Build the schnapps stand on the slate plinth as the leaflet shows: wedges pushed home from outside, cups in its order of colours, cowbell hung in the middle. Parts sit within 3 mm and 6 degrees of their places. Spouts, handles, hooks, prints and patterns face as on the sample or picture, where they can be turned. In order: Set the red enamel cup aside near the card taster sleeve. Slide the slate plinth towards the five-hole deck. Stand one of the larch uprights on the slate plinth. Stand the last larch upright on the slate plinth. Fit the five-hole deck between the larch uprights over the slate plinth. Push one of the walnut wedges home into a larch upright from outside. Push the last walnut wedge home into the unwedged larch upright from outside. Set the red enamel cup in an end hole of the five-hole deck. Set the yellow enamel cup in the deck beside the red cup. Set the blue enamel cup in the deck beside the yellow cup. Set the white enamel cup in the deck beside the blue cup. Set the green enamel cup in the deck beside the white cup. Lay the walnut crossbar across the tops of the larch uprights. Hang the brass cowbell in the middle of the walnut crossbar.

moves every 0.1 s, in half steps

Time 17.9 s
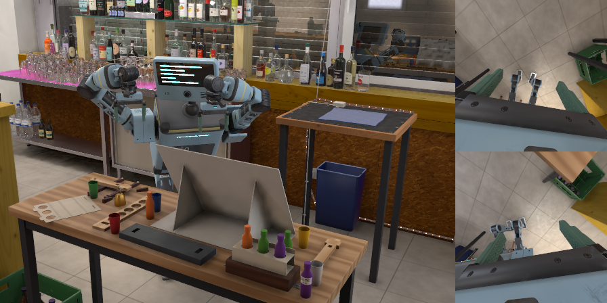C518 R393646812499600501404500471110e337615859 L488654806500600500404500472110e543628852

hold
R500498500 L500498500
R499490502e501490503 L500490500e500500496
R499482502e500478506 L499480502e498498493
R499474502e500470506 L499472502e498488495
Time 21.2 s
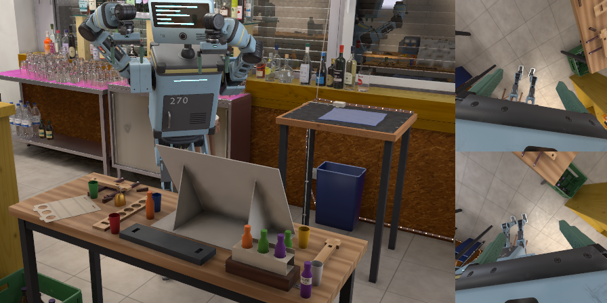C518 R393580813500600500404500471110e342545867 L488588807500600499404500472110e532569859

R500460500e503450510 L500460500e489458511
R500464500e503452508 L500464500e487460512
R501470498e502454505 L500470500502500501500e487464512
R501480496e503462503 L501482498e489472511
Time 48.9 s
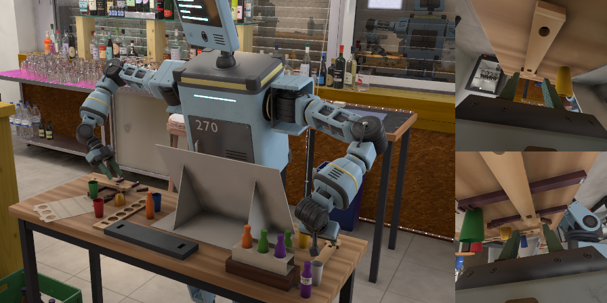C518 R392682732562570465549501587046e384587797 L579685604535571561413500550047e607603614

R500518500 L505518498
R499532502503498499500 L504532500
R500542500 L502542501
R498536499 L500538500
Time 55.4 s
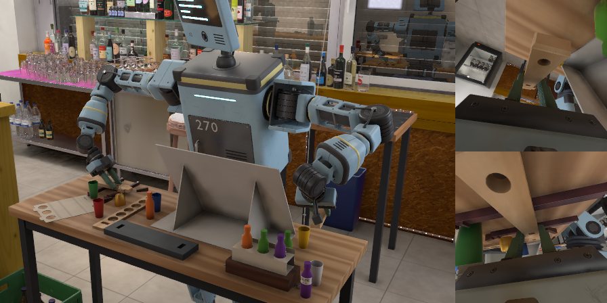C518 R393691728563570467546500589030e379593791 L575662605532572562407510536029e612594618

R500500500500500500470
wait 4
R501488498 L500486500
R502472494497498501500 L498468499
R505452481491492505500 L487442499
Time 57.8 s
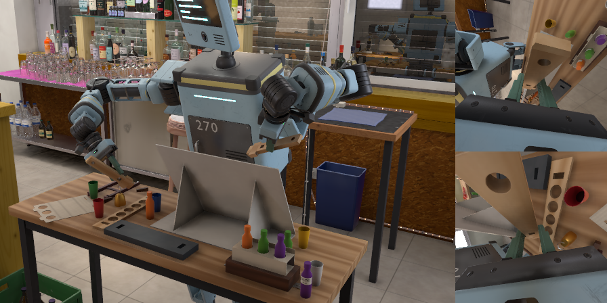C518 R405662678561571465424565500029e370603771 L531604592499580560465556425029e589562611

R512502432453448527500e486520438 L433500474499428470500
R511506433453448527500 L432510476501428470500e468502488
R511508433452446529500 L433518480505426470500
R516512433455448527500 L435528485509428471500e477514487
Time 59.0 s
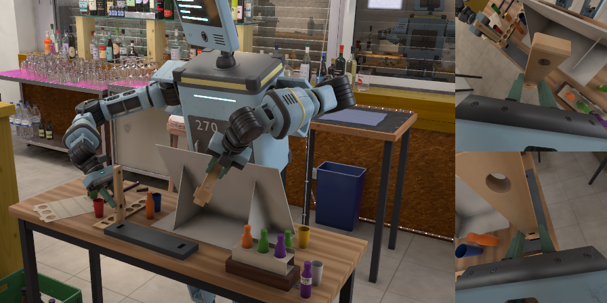C518 R413672640560571463448500414029e369618735 L491626588460578548590543504029e576570603

L454556525528432479500e499528491
L456560526529434481500e497522492
L454562529530436484500e490514494
L455566534532442485500e487526490
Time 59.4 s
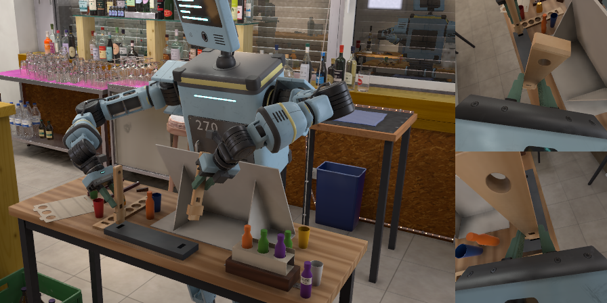C518 R413672640560571463448500414029e369618735 L480639594449575542580524555029e575574602

L453572537531448486500e481532488
L455578538526456489500e468528488
L458574535520466493500e463524490
L466570532515476495500
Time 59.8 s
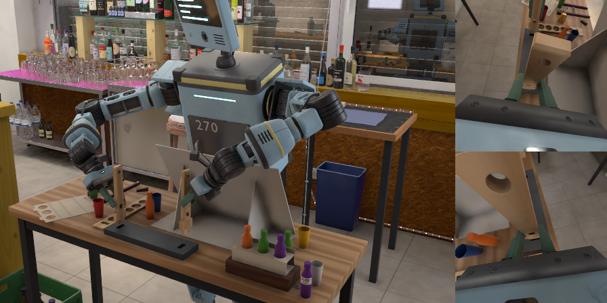C518 R413672640560571463448500415029e369618735 L471654601442572538559506580029e569581599

L479552522508486497500
L491532512
L499514504
L500504500500500500500
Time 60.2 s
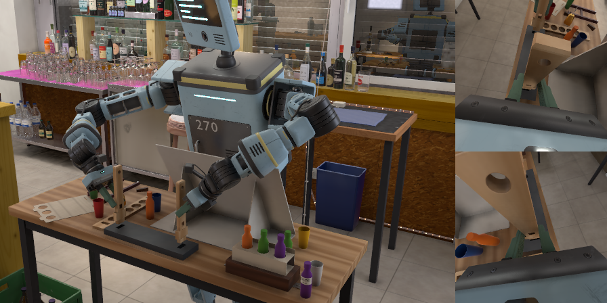C518 R413672640560571463448500415029e369618735 L467664605440571536552500585029e565584598

hold
hold
hold
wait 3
Le491488501
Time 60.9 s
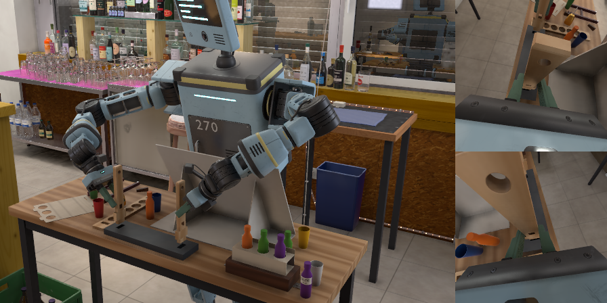C518 R413672640560571463448500415029e369618735 L467664605440571536552500585029e565584598

Le484476502
L499500502e480474503
Le481476503
Le479476505
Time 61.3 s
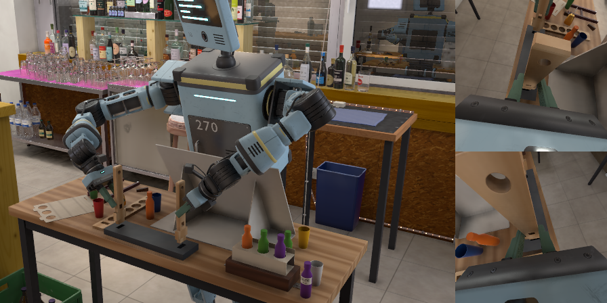C518 R413672640560571463448500415029e369618735 L467664605440571536552500585029e561579599

Le479476505
hold
L502502501
hold
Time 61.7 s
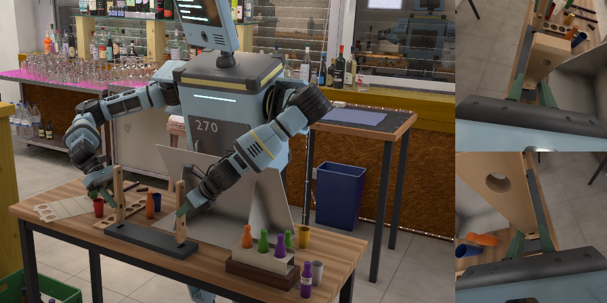C518 R413672640560571463448500415029e369618735 L467664605440571536552501585029e558576599

hold
hold
R500502500 L498502499
R501506498 L499506497
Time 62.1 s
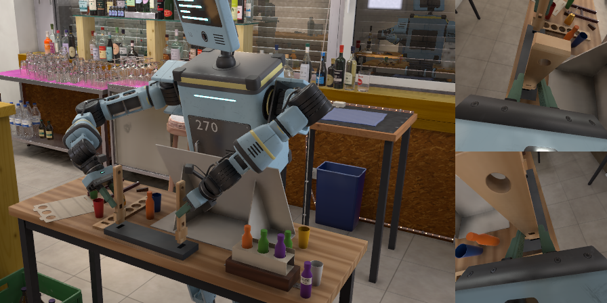C518 R413672640560571463448500415029e369618735 L467664605440571536552501585029e558576599

R501510498502500501500 L499510497e503516497
R500512500 L499512497e506520496
R500516500 L498516499e501520496
R500522500 L500522500e500522496
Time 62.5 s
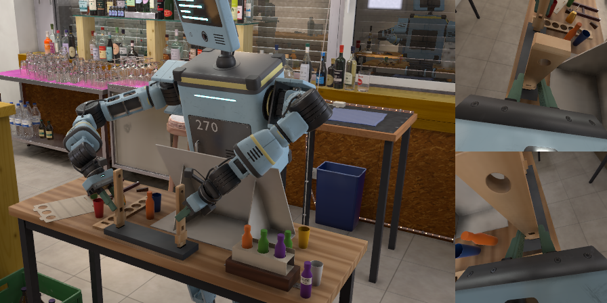C518 R413675640560571464448500415029e369619735 L467667605440571536552500585029e559580599

R500522500 L500522500e501522496
R500522500 L500522500e501524496
R501514498 L498514499e501516498
R500508500 L500508500e501510498
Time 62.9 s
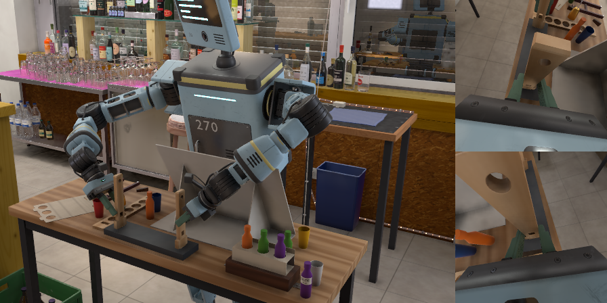C518 R413679640560571464448500414030e370621734 L467671605440571536552500585029e559584598

R500504500 L500504500
hold
R500502500
hold
hold
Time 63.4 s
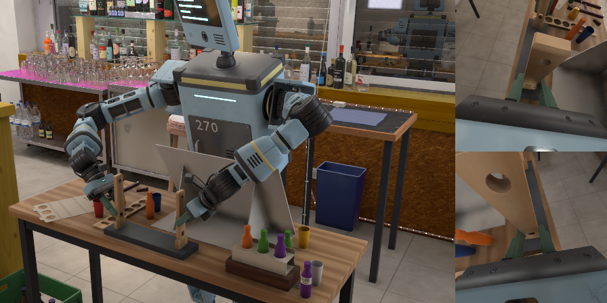C518 R413679640560571464448500414030e370622734 L467671605440571536552501585029e559584598

R500502500500500500520 L500504500500500500521
hold
hold
hold
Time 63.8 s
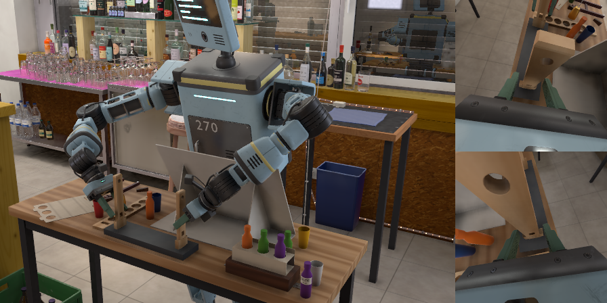C518 R413679640560571464448500414050e370622734 L467672605440571536552501585050e559585598

R495494502 L505492498
R486486508 L514482492e523494502
R479474515502500501500 L529464481496504500500e548494504
R472464523504502500500 L546444471490510505500e572494509
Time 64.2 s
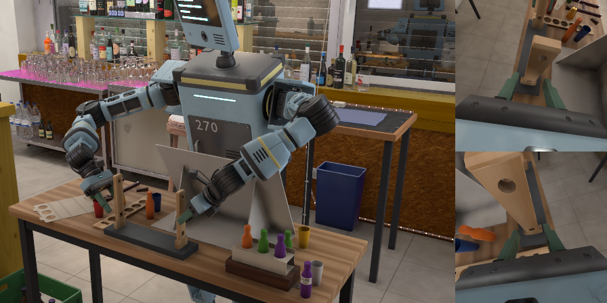C518 R409675642560572464448501415050e369620736 L472666602440572536554503584050e564584598

R473466537513512501500 L552438467477522510500e575494512
R483474549527524502500 L545440468460540519500
R495494556541538505525 L534458475450554523500
R500498554546548508500 L522464476446558524500
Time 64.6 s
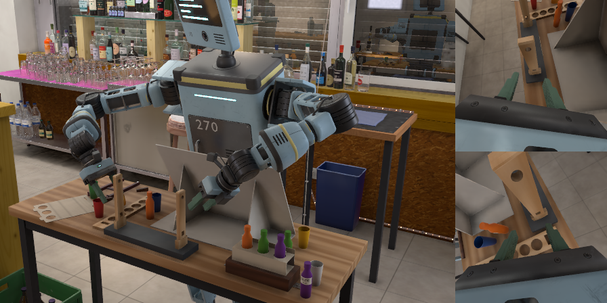C518 R406671653550581469430517430065e367613744 L481654595441574532574535557050e579583601

R506504552550556509500 L519470479444560523500
R510510551548560510500 L517474483444560521500
R513514548544562513500 L515476484444560521500
R513518548543566517500 L513476484444564521500
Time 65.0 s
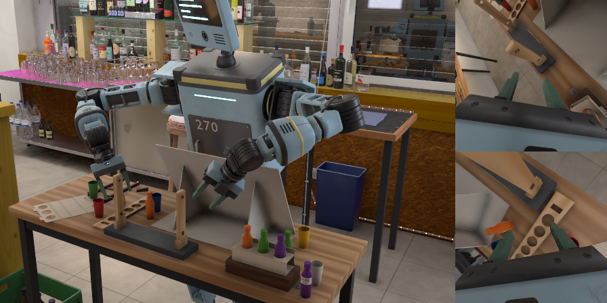C518 R408673664530594482406526477075e366608746 L484649592443577527580560499050e584583603

R514522546538566519500 L513478484445564519500
R515526544532568521500e499502476 L510478485443564519500e511496504
R515530543528568522500e501506470 L510476485444566517500e509494504
R514538542524562522500 L510474485444568517500e509498504
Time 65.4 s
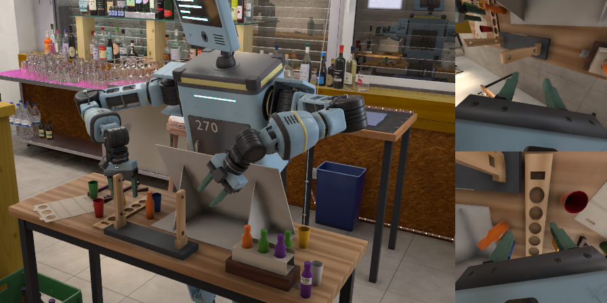C518 R411679673510599493404512524075e366609741 L486644589445580522561557445050e587583603

R511540537517548517500 L508474484445568515500
R508538524509528510500 L508478486445568513500
R505526510503512503500 L505476487445568513500
R502514505502504501500 L505476487446570511500
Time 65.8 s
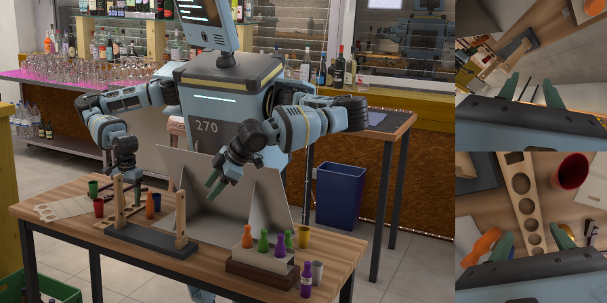C518 R413687679500600500412500547075e367613738 L488638585447583516508524403050e589583604

L503476486447570509500
L503476486447570509500e499492502
L503482488457560507500
L500488494475534503500
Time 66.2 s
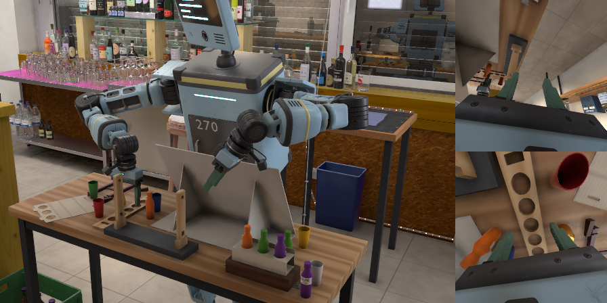C518 R413687679500600500412500547075e368613738 L489633582449585511462489408050e589582605

hold
hold
hold
L501490496478530502500
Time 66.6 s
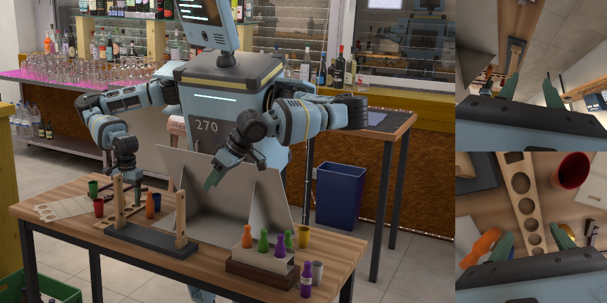C518 R413687679500600500412500547075e368613738 L489633582449585511461488409050e589583604

L501480492455560504500
L499476491449572504500
L497478492450572502500
L496478494450574502500e492488499
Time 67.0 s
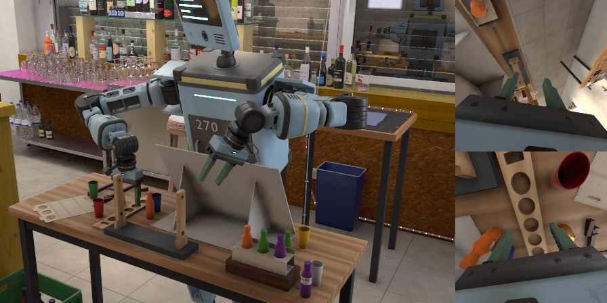C518 R413687679500600500412500547075e368613738 L489628581451587505425461448050e588582604

L495478496451574500500
L494476498451574498500
L492480499452576496500
L490480503452576496500
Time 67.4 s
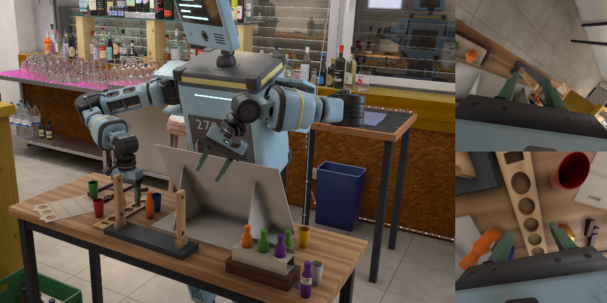C518 R413687679500600500412500547075e368613738 L487624580454589500412454512050e586581604

L491480505452574496500
L492480510453576494500e492488499
L490480513454576491500e487480499
L488476521454576491500
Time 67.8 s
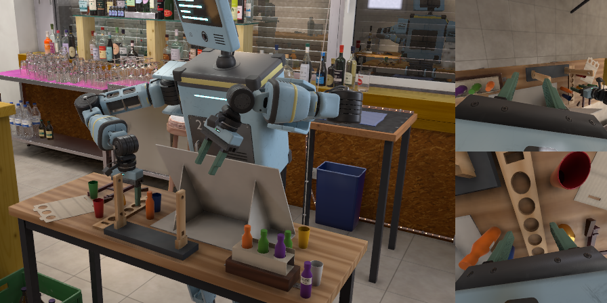C518 R413687679500600500412500547075e368614738 L485619582457590495436473572050e584578603

L486472531458572492500
L486474552467556491500
L486470574477540493500
R500500500 L491468600489520496500
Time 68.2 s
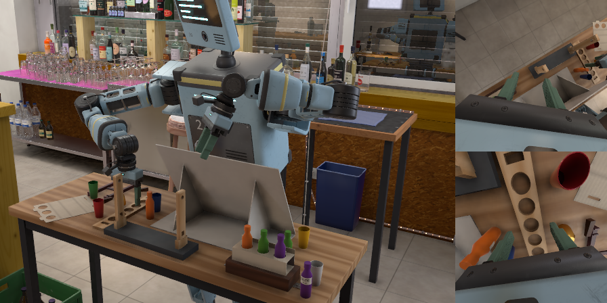C518 R413687679500600500412500547075e368613738 L482612596459591490474499597050e581574603

L499470618496506499500e494464509
L507474619e497460512
L514482607
L512486578
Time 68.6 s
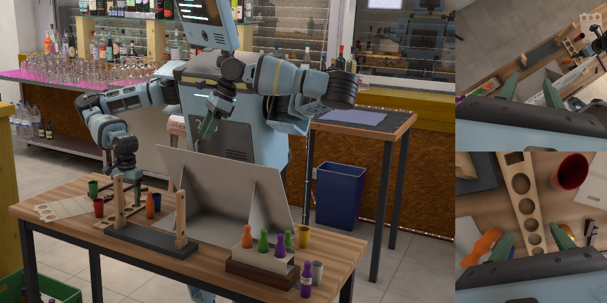C518 R413686679500600500412500547075e368613738 L483607620459590489475500597050e580567605

L507496548
L502498522
L502500507
hold
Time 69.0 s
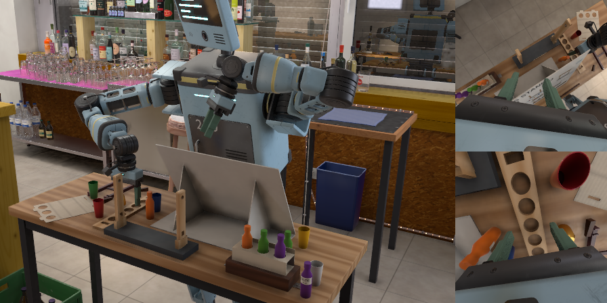C518 R413687679500600500412500547075e368613738 L484606624459591490475500597050e579565606

hold
hold
R500508500
R500518500
R502534501500502500500
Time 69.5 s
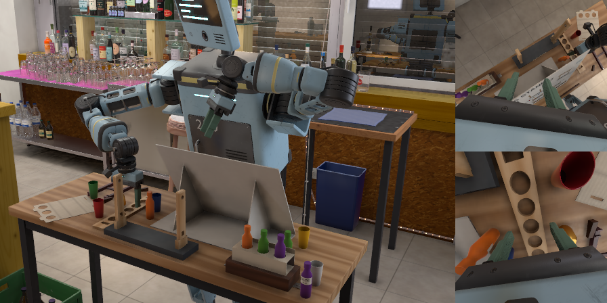C518 R413689679500600501412500547075e368614738 L484606624459591490475499597050e579565606

R502540501
R499536502
R498524499
hold
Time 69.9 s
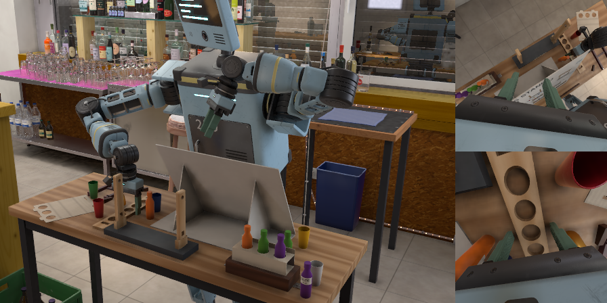C518 R413696679500600500412500548075e369618737 L484606624459591490475499597050e579565606

R500502500
R500500500500500500460
R500500500500500500460
R500500500500500500460
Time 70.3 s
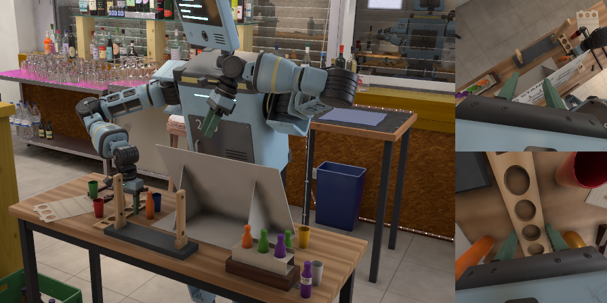C518 R413696679500600500412500548055e369618737 L484606624459591490475499597050e579565606

R500500500500500500460
R500500500500500500490
R500500500500500500490
R500500500500500500490
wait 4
R500486500
R500468500
R499438497
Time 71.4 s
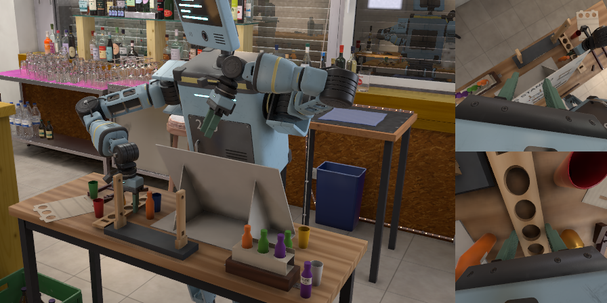C518 R413693679500600500412500548054e368616738 L484606624459591490475499597050e579565606

R496414494
R492398486e488452497
R489390479e491448490
R486392471e495454485
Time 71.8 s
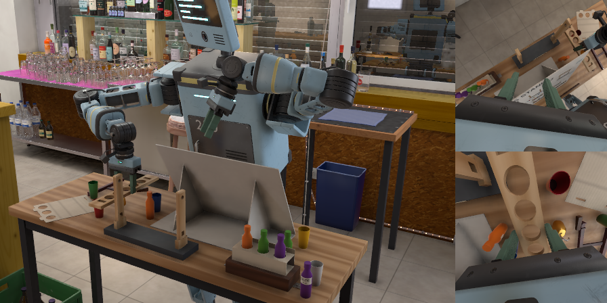C518 R411672676500600500412500548054e366607738 L484606624459591490475499597050e579566606

R483394461e498456478
R484400453e501460466
R489402446500496500500e504460457
R501408442500480500500
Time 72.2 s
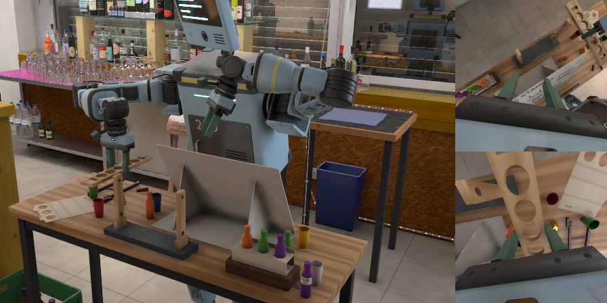C518 R408649666500600500412500547054e367598731 L484606624459591490475499597050e579565606

R516420444500460500500
R528438444500440500500
R539458444499428502500
R547476441499426502500
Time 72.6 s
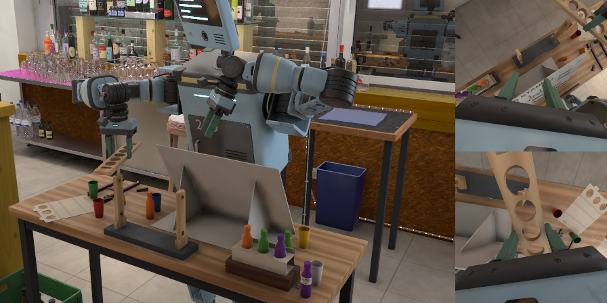C518 R414635654500600501400500507054e371592716 L484606624459591490475499597050e579565606

R552488439500426500500e532490424
R555498438498426499500e537494428
R555504436498426499500e541500428
R555510436500428500500e547502430
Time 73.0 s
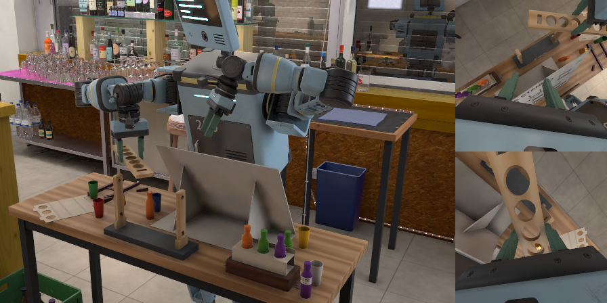C518 R425633640500600500412500452054e379591700 L484606624459591490475500597050e579565606

R555518436500430500500
R553520435498438499500
R549528442498450499500
R535528460497470501500
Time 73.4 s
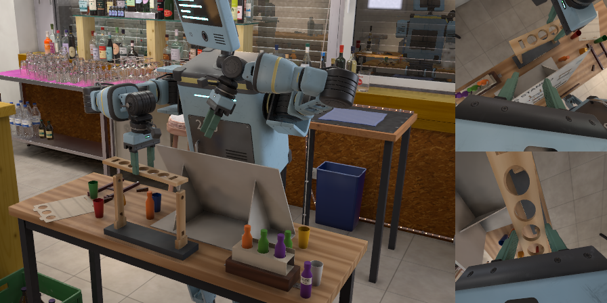C518 R437638626500600501443501418054e390593686 L484606624459591490475499597050e579566606

R520524478499486502500
R507514492500496500500
hold
hold
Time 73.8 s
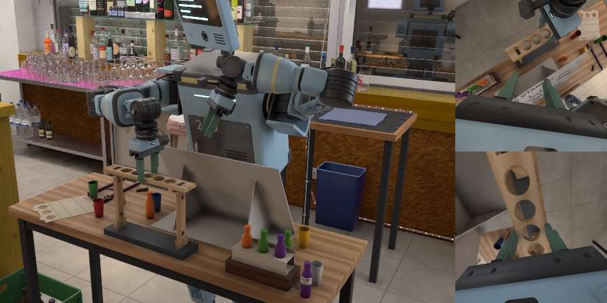C518 R440642623499600501448500414054e393595683 L484606624459591490475499597050e579566606

hold
hold
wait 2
R500504500
R498508499
